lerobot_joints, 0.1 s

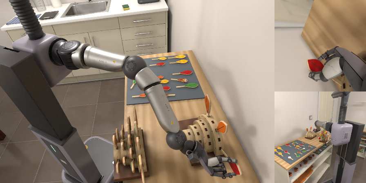R joints 95 80 -50 57 -29 36 -135, -15 -842 95, 30 -95 11, -29 -20 -94, 26, tips 12 12 105, 13 64 105, 5 37 56, -8 35 50. Torso joints 825. Base. Camera -377 -756 712, 62 42 -67, 47 -87 -11
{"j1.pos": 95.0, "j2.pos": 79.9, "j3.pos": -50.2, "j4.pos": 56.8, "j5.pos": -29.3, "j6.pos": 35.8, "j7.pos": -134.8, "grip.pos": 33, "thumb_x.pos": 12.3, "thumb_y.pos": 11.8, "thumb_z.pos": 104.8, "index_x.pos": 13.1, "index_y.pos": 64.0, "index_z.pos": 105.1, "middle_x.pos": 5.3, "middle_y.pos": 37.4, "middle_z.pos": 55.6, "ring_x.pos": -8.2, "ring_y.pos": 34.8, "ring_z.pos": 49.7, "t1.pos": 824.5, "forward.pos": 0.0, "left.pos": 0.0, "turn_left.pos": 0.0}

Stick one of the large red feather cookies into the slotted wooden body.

{"j1.pos": 95.0, "j2.pos": 79.4, "j3.pos": -49.7, "j4.pos": 57.8, "j5.pos": -26.9, "j6.pos": 35.9, "j7.pos": -136.8, "grip.pos": 14, "thumb_x.pos": 13.3, "thumb_y.pos": 18.8, "thumb_z.pos": 103.8, "index_x.pos": 13.0, "index_y.pos": 58.5, "index_z.pos": 104.7, "middle_x.pos": 5.3, "middle_y.pos": 37.4, "middle_z.pos": 55.7, "ring_x.pos": -8.2, "ring_y.pos": 34.7, "ring_z.pos": 49.8, "t1.pos": 824.5, "forward.pos": -0.1, "left.pos": 0.0, "turn_left.pos": 0.0}
